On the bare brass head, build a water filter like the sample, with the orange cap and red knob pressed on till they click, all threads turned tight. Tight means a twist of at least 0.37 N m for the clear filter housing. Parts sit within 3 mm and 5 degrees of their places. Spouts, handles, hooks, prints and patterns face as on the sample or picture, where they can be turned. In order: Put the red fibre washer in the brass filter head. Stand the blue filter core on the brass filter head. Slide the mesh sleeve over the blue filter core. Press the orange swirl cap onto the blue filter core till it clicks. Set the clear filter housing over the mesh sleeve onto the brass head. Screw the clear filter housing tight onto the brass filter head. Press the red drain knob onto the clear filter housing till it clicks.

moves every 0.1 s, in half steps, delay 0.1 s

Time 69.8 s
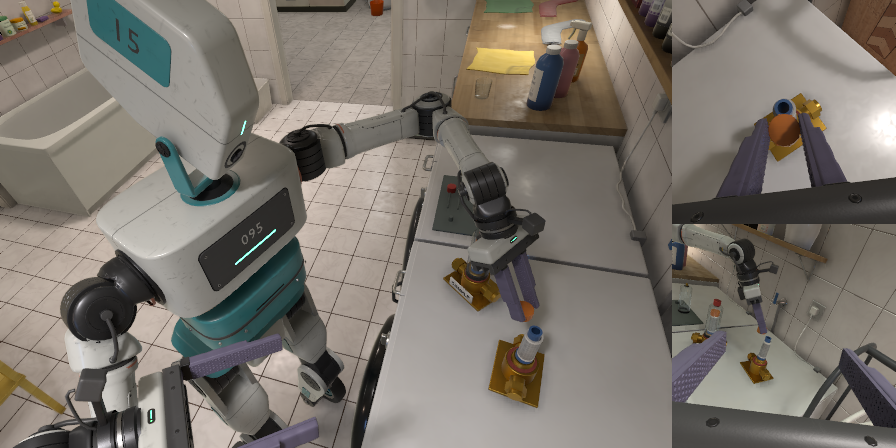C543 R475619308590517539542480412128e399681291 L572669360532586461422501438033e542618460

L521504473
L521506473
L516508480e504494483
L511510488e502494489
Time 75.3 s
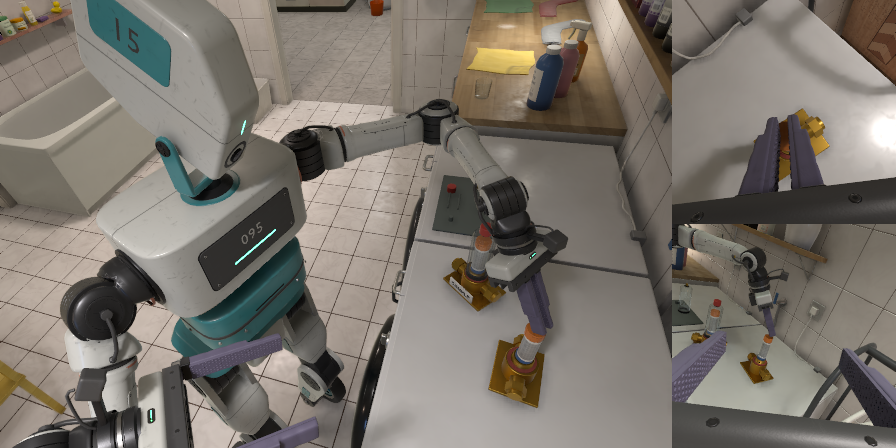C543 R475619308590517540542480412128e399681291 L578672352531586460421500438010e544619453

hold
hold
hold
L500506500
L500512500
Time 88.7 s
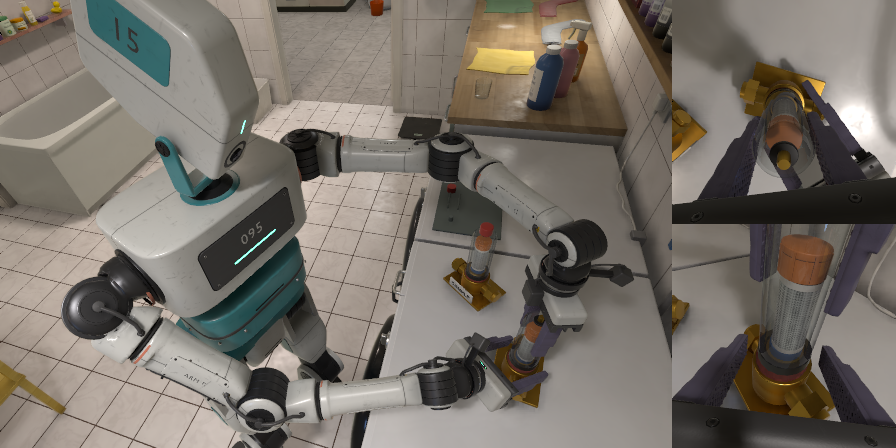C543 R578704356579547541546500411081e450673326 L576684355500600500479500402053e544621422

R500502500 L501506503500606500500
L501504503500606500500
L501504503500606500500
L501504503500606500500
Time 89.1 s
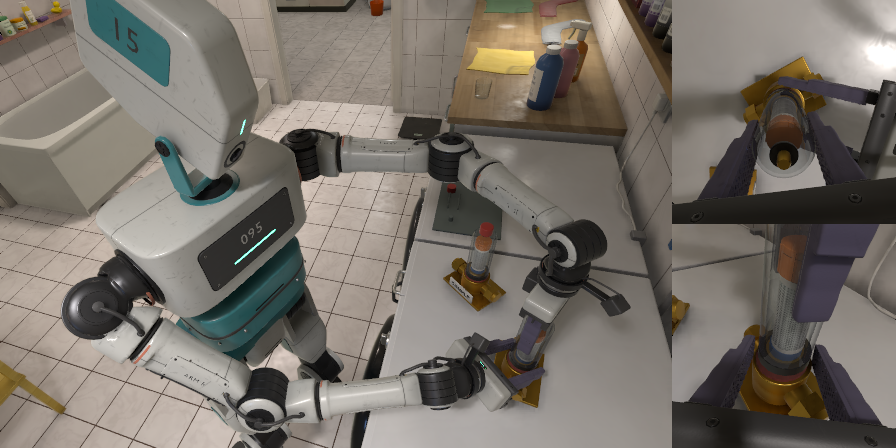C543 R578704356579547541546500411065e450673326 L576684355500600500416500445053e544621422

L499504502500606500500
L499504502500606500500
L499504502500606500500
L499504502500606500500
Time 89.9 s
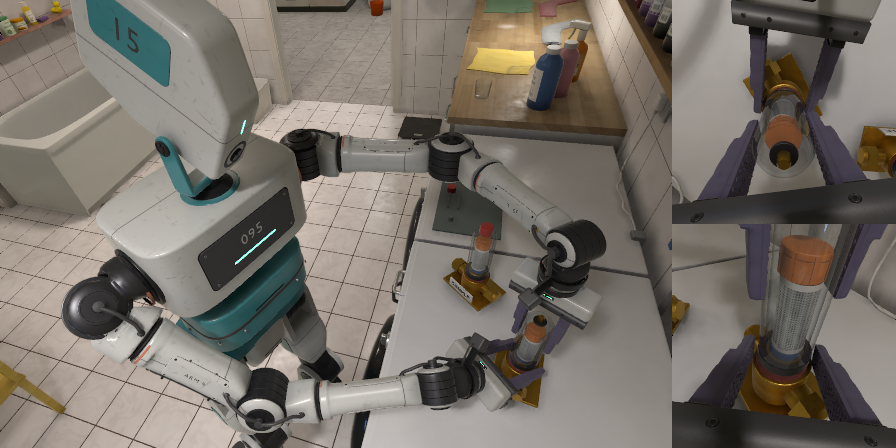C543 R578704356579547541546500411065e450673325 L576684355500600500446500584053e544621423

L499502502502606501500
L499502502502606501500
L499502502502606501500
L499502502502604501500
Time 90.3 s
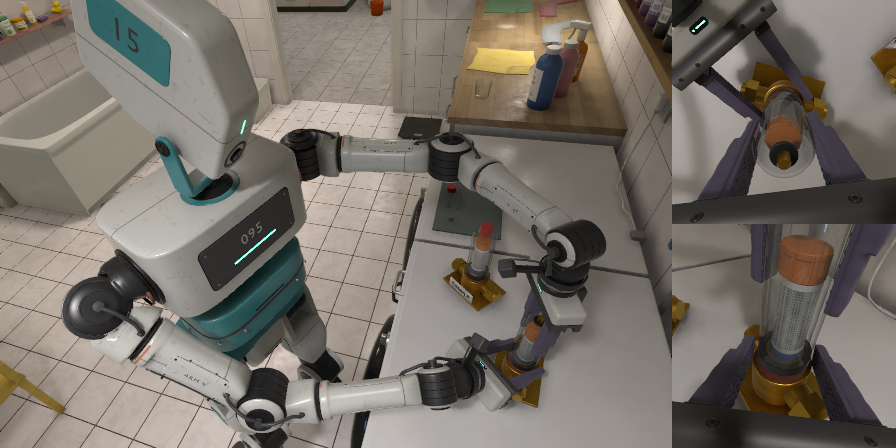C543 R578704356579546541546500411065e450673325 L576684354500600500522500598053e544621423

L499502502502604501500
L499502502502598501512
L501502503502562501500
L501500503
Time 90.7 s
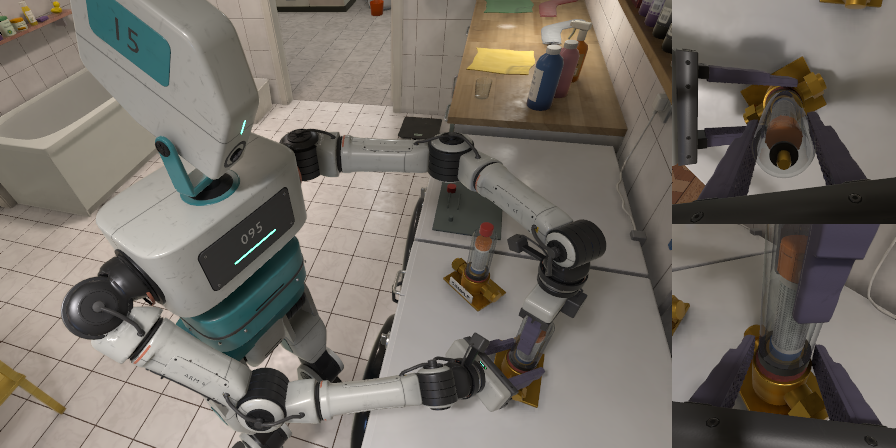C543 R578704356579546541546500411065e450673325 L576684355500600500581500559057e544621423

L500498500500504500500
hold
L500500500
hold
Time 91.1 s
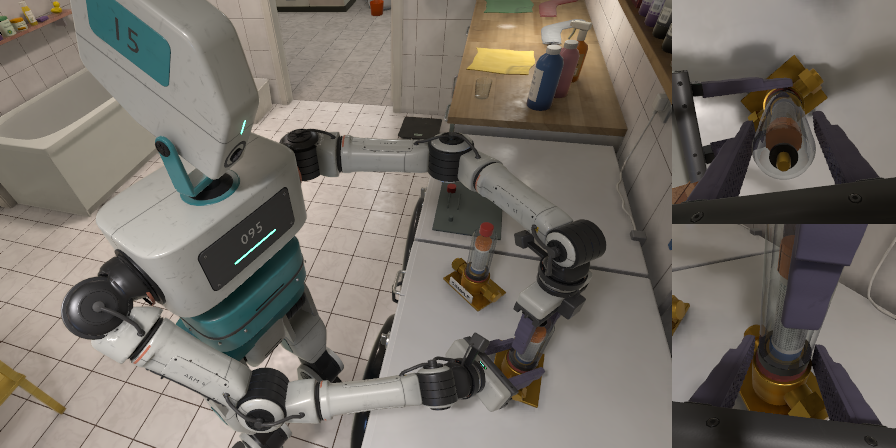C543 R578704356579546541546500411065e450673325 L576684355500600500584500555065e544621423

hold
L500500500500456500500
L500500500500412500500
L500500500500396500500e500494500
L500500500500396500500
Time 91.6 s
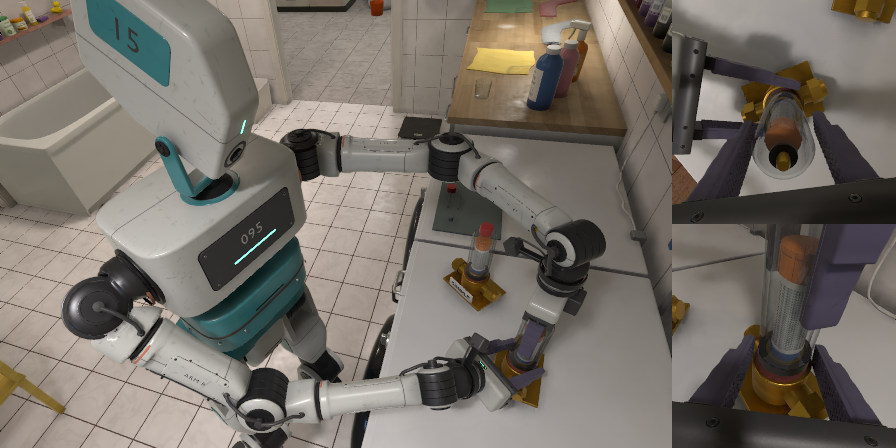C543 R578704356579546541546500411065e450673326 L576684355500600500545500589065e544621423

L500500500500396500500
L502502501500396500500
L502500501500396500500
L500500500500396500500
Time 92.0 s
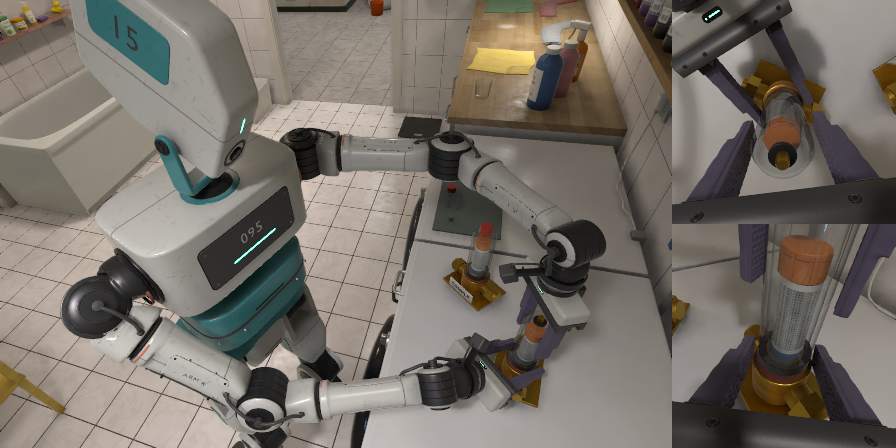C543 R578704356579546541546500411065e450673326 L576684355500600500469500595065e544621423

L500500500500396500500
L500500500500396500500
L500500500500396500500
L500500500498396499500
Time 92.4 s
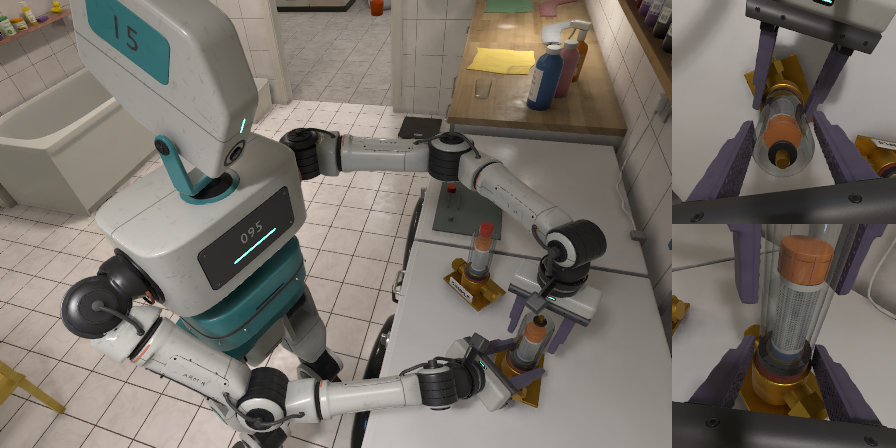C543 R578704356579546541546500411065e450673326 L576684355500600501411500546065e544621422

L501500498498396499500
L501500498500396500500
L500500500500398500500
L500500500500398500500
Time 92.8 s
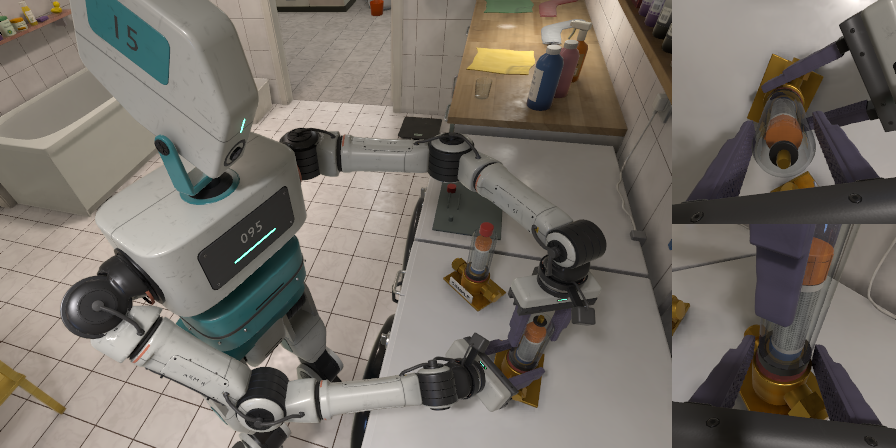C543 R578704356579546541546500411065e450673326 L576684355500600500405500470065e544622423

Re500502500 L502500501500396500500e501494503
L500502500500396500500
L500500500500396500500
L500500500500396500500
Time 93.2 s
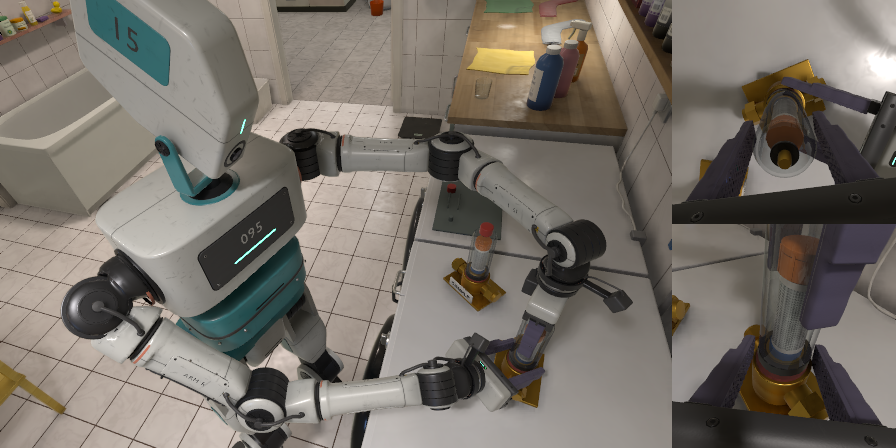C543 R578704356579546541546500411065e450673325 L576684355500600500453500412065e544621423

L500500500500396500500
L500502500500396500500
L500502500500396500500
L500500500500396500500
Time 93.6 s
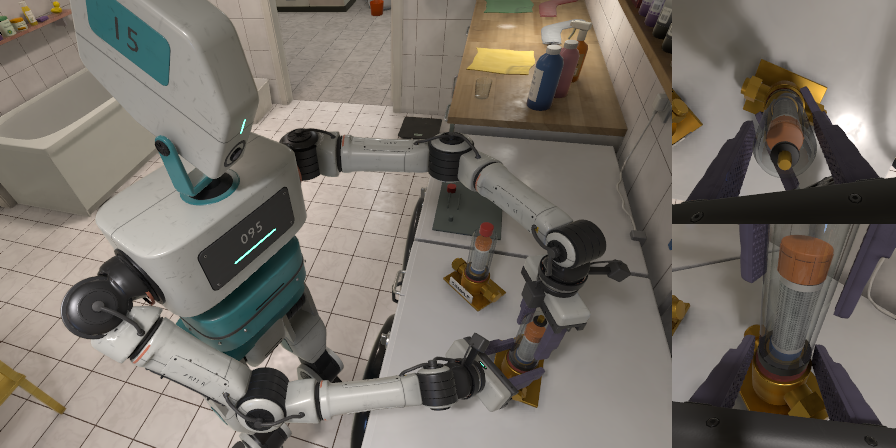C543 R578704356579546541546500411065e450673325 L576684355500600500529500404065e544621423

L500500500500396500500
L502500501500396500500
L502500501500396500500
L500500500500396500500
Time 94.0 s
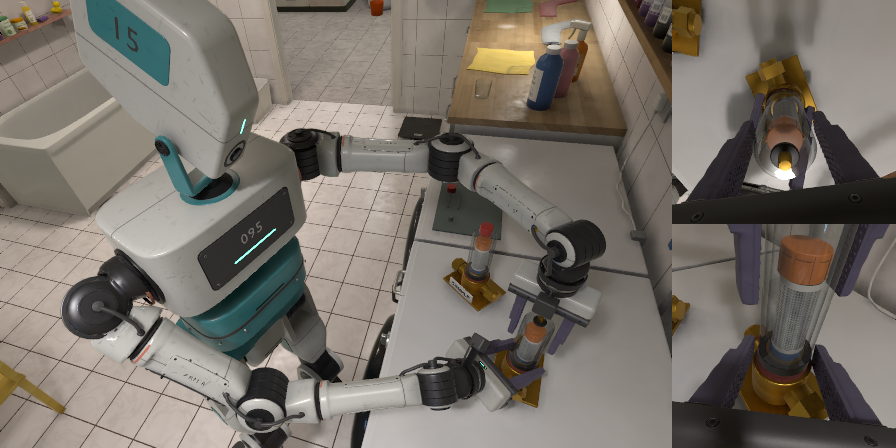C543 R578704356579546541546500411065e450673325 L576684355500600500588500453065e544622423

L500500500500396500500
L500500500500404500500
L500500500500440500500
L500500500500478500500
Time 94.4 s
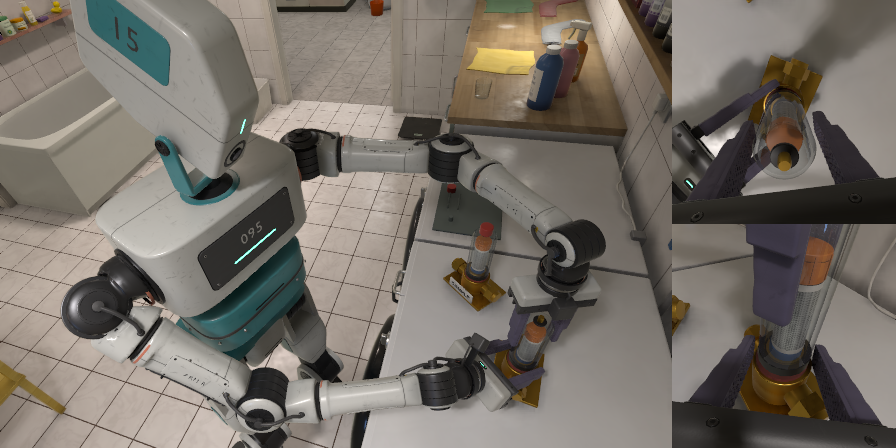C543 R578704356579546541546500411065e450673325 L576684355500600500599500515065e544622423

hold
L500500500500500500476
hold
hold
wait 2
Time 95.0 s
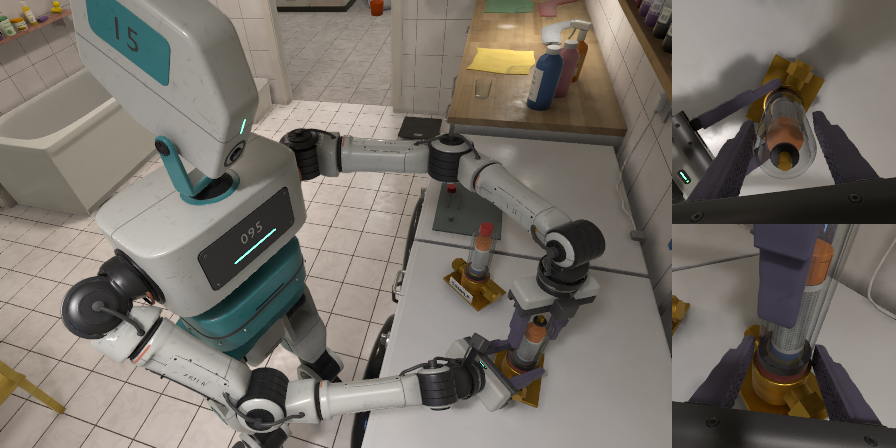C543 R578704356579546541546500411065e450673325 L576684355500600500599500517053e544622423

hold
hold
hold
L500502500500544500500
L500502500500588500500
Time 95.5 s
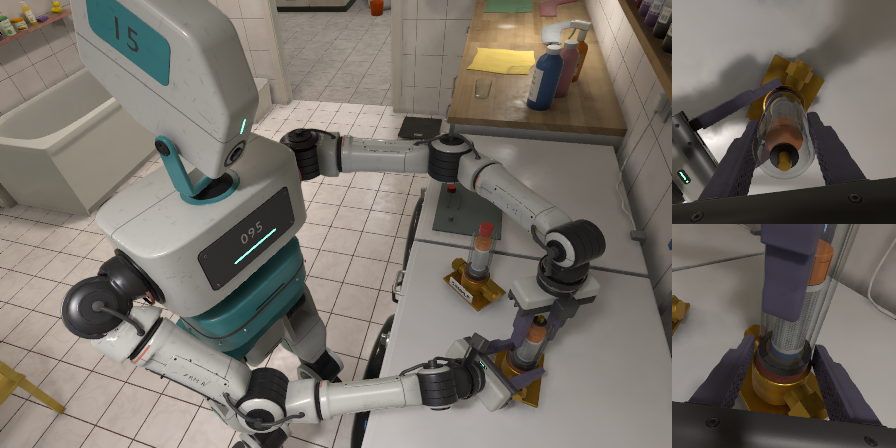C543 R578704356579546541546500411065e450673325 L576684355500600500600500505052e544622423

L500502500500604500500
L500502500500604500500
L500502500500604500500
L499502502500604500500
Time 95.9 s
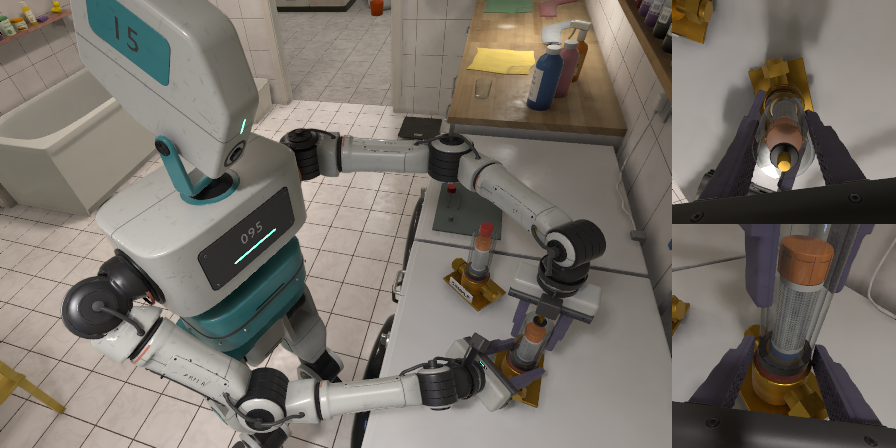C543 R578704356579546541546500411065e450673325 L576684355500600500574500433052e544622423

L499502502500604500500
L499502502500604500500
L499502502500604500500
L499502502500606500500
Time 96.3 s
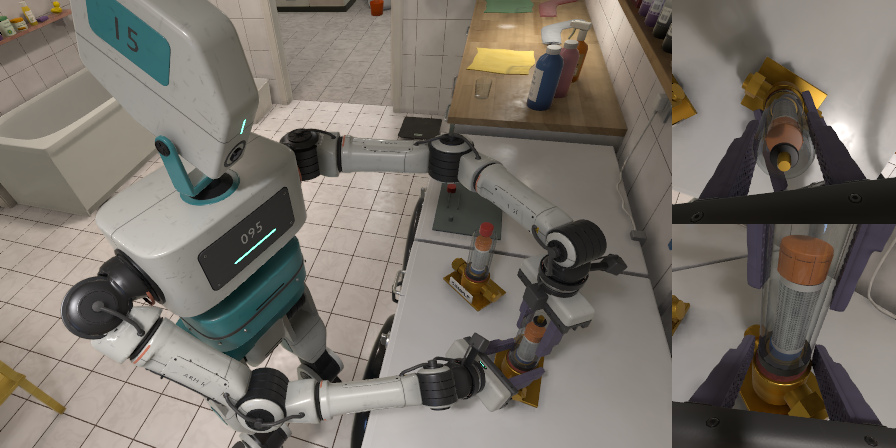C543 R578704356579546541546500411065e450673325 L576684355500600500506500400052e544622423

L499502502501606498500
L499502502501604498500
L498502503501604498500
L498502503501600498500
